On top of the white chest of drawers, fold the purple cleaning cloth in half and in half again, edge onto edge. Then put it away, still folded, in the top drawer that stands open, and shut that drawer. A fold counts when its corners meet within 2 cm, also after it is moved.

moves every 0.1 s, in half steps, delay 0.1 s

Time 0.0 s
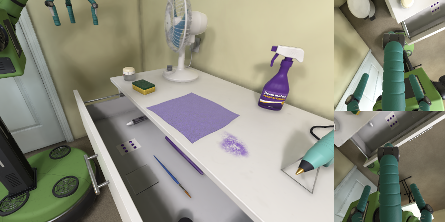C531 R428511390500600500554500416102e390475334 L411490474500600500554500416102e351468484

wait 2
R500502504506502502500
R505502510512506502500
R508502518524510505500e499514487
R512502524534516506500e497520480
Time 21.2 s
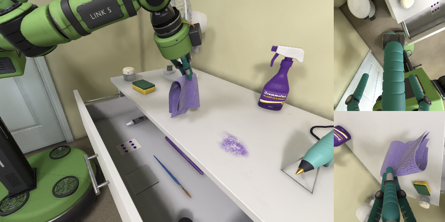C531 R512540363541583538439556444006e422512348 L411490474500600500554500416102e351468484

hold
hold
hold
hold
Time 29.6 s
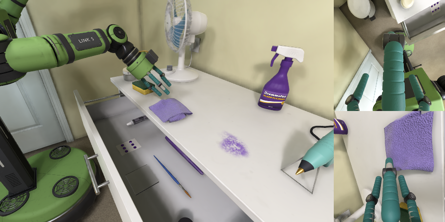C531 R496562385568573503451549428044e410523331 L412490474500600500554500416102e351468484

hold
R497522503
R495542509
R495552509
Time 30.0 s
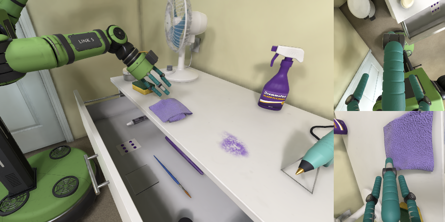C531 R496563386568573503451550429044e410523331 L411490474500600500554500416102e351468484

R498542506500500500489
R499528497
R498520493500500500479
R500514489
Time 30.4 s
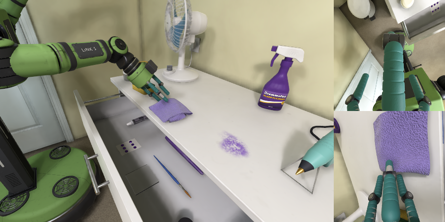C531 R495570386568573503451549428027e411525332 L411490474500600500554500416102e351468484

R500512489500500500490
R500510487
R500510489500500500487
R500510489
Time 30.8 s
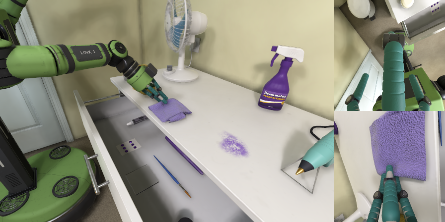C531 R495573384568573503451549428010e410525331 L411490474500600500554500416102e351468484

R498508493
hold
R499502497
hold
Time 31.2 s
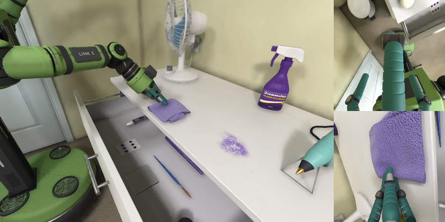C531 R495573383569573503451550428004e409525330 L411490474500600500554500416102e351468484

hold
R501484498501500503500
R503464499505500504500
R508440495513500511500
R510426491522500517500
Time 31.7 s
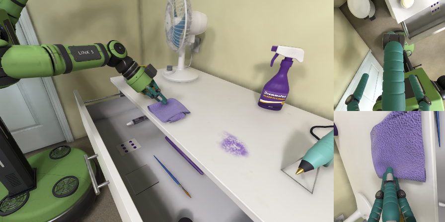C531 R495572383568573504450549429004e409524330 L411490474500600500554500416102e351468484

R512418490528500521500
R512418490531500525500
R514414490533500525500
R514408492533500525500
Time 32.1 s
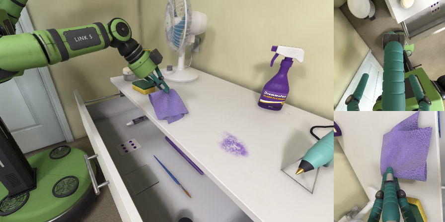C531 R496560381561579513445553435004e409522330 L411490474500600500554500416102e351468484

R512400496531500525500
R509400499528500521500
R504428501520500516500
hold
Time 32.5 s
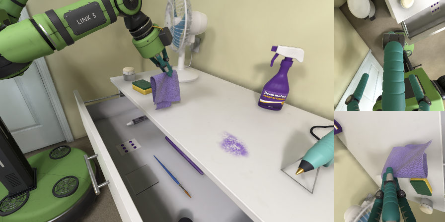C531 R499542380547583531436556447004e413520334 L411490474500600500554500416102e351468484

hold
hold
R500500500
hold
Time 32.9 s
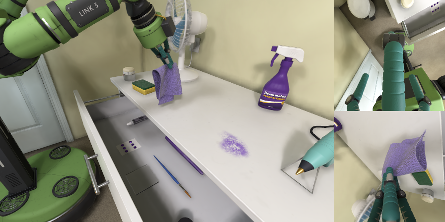C531 R499537380544583535434556449004e415519337 L411490474500600500554500416102e351468484

hold
hold
hold
hold
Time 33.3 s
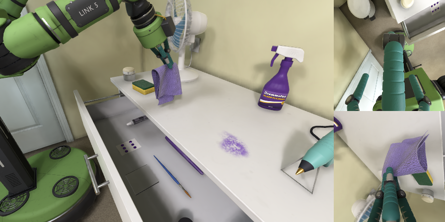C531 R499537380544583534434556449004e415519337 L411490474500600500554500416102e351468484

hold
hold
hold
hold
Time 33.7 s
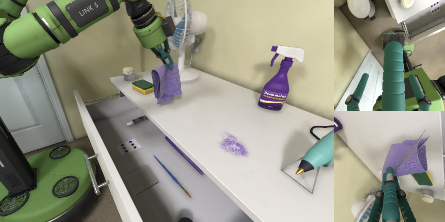C531 R499537380544583534434556449004e415519337 L411490474500600500554500416102e351468484

hold
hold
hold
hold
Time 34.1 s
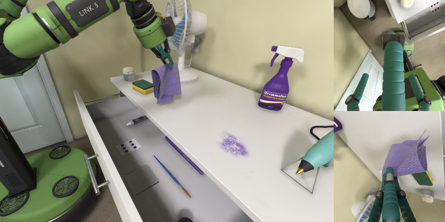C531 R499537380544583534434556449004e415519337 L411490474500600500554500416102e351468484

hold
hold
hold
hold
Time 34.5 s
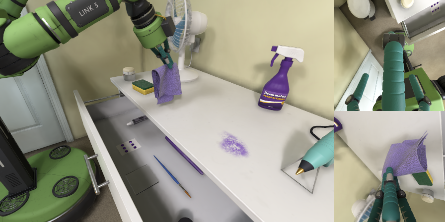C531 R499537380544583534434556449004e415519337 L411490474500600500554500416102e351468484

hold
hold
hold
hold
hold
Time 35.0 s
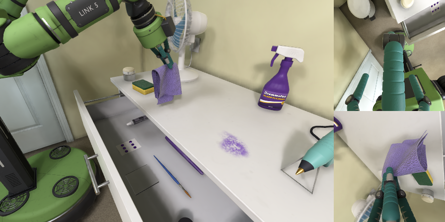C531 R499537380544583534434556449004e415519337 L411490474500600500554500416102e351468484

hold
R509520486
R519538473
R530548454
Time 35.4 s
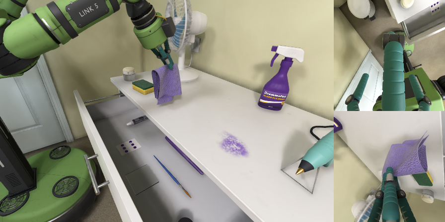C531 R499538379544583534434556449004e415519337 L411490474500600500554500416102e351468484

R536542443
R541532436e505500510
R540526438e511496515 Le500500500
R536522443
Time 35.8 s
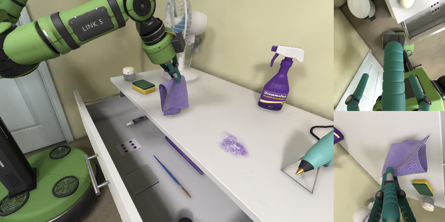C531 R506546370544583535434556449004e415520337 L412490474500600500554500416102e351468484

R530520454
R513520481
R497520509
R480520531
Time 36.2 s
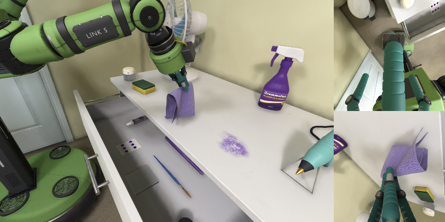C531 R510549363544583535434556449004e418520340 L412490474500600500554500416102e351468484

R473520539
R473524539
R476528536
R482536525
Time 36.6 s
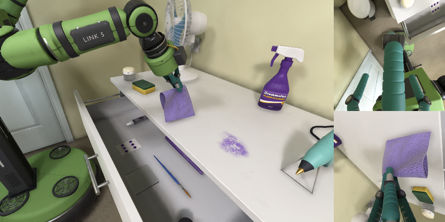C531 R506553369544583534434556449004e415522336 L411490474500600500554500416102e351468484

R487538519
R495528509
hold
hold
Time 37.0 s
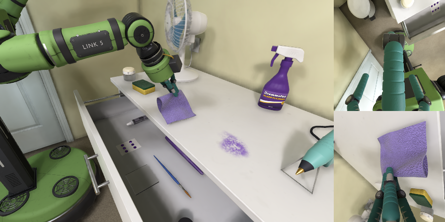C531 R504559372544583534434556449004e413523334 L411490474500600500554500416102e351468484

R500500500
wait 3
R496470518504506501500
R489440534507514505500
R483420558511520506500
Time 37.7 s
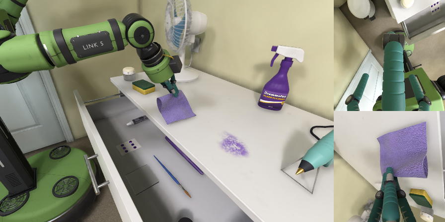C531 R504559372544583534434556449004e413523334 L411490474500600500554500416102e351468484

R476426570510522508500
R474442582512522507500
R472454588514522507500
R470462591514522507500
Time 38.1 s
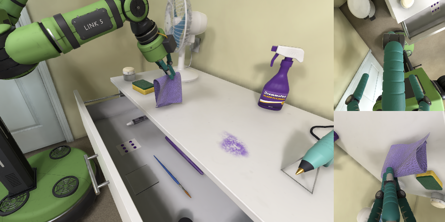C531 R500545384545583534426556462004e415521336 L411490474500600500554500416102e351468484

R471468583516520508500
R485496546521514512500
R503526497527508512500
R519550454529502513500
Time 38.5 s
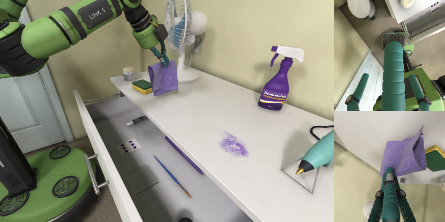C531 R496540398546581536420555476004e417521340 L411490474500600500554500416102e351468484

R526556435528500510500
R530554430522500508500
R530552430519500507500
R531552428513502505500e500504496
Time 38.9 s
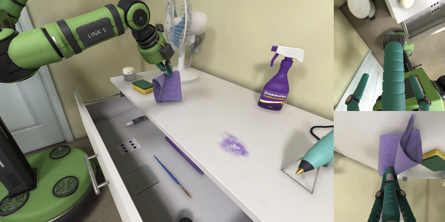C531 R499549389540578549416552486004e414523336 L411490474500600500554500416102e351468484

R529556428511502504500
R528558429
R526560435504500501500
R523558444
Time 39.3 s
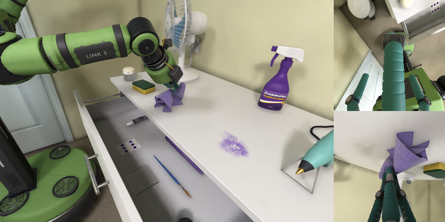C531 R505558376538575554414551491004e414524336 L411490474500600500554500416102e351468484

R520556452
R517550461
R514544467
R510528480
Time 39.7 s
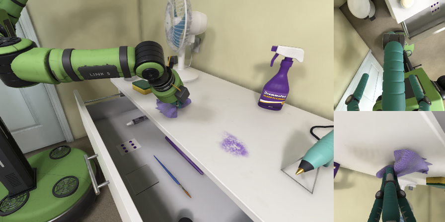C531 R508567368538575555414551490004e417527339 L411490474500600500554500416102e351468484

R504514489
hold
hold
hold
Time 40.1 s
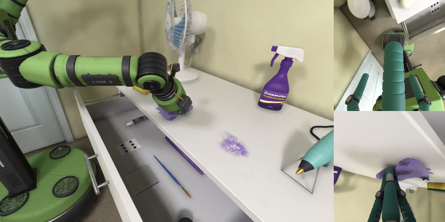C531 R510572365538575555414551490004e418529342 L412490474500600500554500416102e351468484

R500500500502500501500
R498486506498500499500
R497460514494500498500
R490434526487500495500
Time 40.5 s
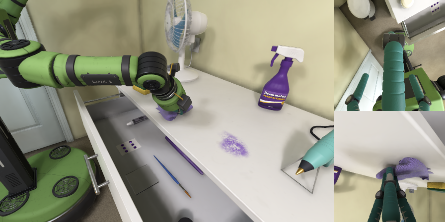C531 R509571365538575555414551490004e418529342 L412490474500600500554500416102e351468484

R485418539485500494500
R479418552483500494500
R475418561486500493500
R470426568486500493500
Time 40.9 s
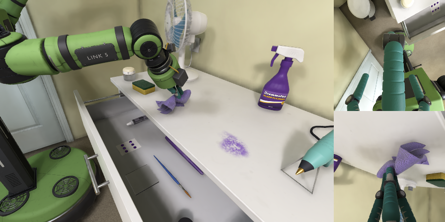C531 R507557372541578547416552486004e415524337 L411490474500600500554500416102e351468484

R469434572488500493500
R465444577489500496500
R465456583491498497500
R464464585493498497500
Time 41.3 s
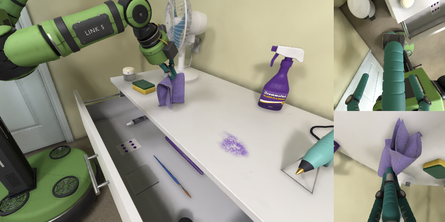C531 R501546385544580541418554482004e414522336 L411490474500600500554500416102e351468484

R466468585493498497500e515490523
R472474569e515488518 Le500500500
R482484542
hold
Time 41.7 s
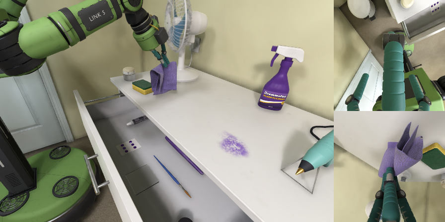C531 R496541398545581538419555479004e417520339 L411490474500600500554500416102e351467484

hold
R500502500
hold
hold
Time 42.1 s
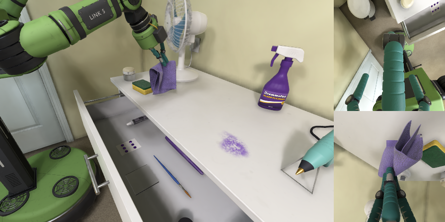C531 R495540399545581538419555479004e417520339 L411490474500600500554500416102e351468484

hold
hold
hold
hold
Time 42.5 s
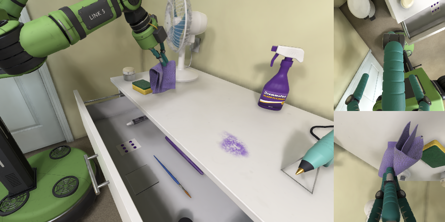C531 R495540399545581538419555479004e417520339 L411490474500600500554500416102e351468484

hold
hold
hold
hold
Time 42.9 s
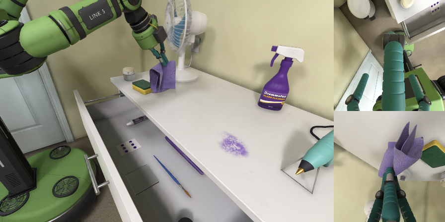C531 R495540399545581538419555479004e417520339 L411490474500600500554500416102e351468484

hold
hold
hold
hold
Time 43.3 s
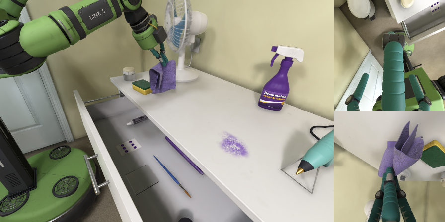C531 R495540399545581538419555479004e417520339 L411490474500600500554500416102e351468484

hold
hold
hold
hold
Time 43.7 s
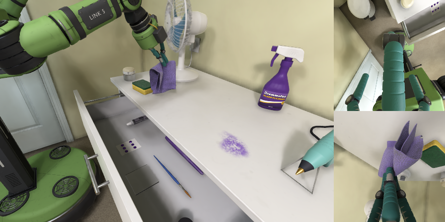C531 R495540399545581538419555479004e417520339 L411490474500600500554500416102e351468484

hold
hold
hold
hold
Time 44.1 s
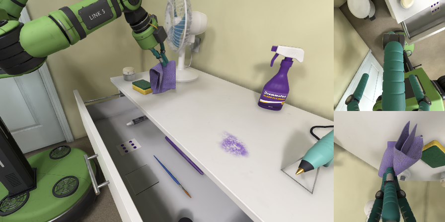C531 R495540399545581538419555479004e417520339 L411490474500600500554500416102e351468484

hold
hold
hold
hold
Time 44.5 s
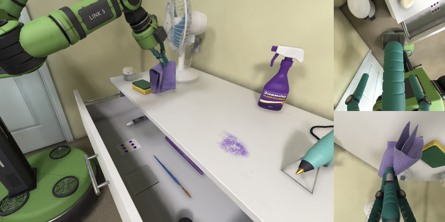C531 R495540399545581538419555479004e417520339 L411490474500600500554500416102e351468484

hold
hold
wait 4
R509516482509502503500
R516532463518502509500
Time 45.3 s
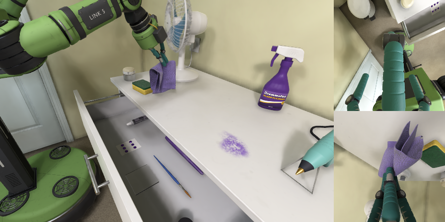C531 R495540399545581538419555479004e417520339 L411490474500600500554500416102e351468484

R524548443524502511500
R526550435522500508500
R528550431519500507500
R530548432515500506500
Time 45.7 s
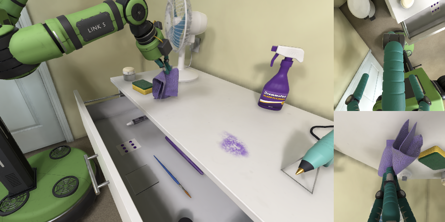C531 R498547392541578547416553485004e414522336 L411490474500600500554500416102e351468484

R530548432513500505500
R527552433509500503500
R527558433507500503500
R526558437
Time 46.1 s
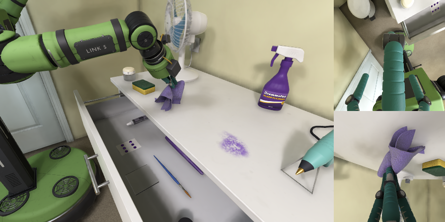C531 R503555380538575554415551489004e414524335 L411490474500600500554500416102e351468484

R525556445
R520550452
R517546459
R513540464499502502518
